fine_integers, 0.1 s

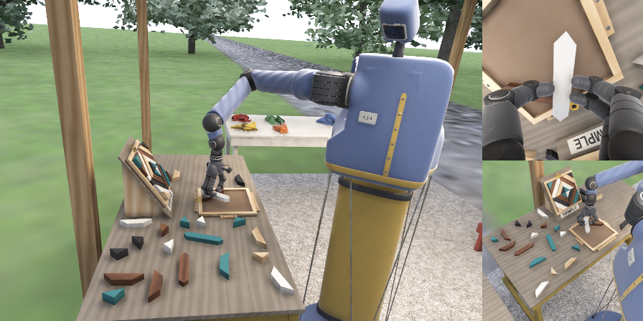R 200 -689 907, 0 0 -100, 100 0 0, 25, tips 0 -25 159, 15 23 160, -15 23 160. Base. Camera 1479 120 1659, -83 -44 -35, -49 87 6
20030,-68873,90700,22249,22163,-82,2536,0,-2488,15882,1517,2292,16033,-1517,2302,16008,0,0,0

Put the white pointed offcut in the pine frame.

22421,-67065,90773,23162,21258,56,1039,0,-1643,15431,1517,1494,15725,-1517,1653,15708,0,-3,1
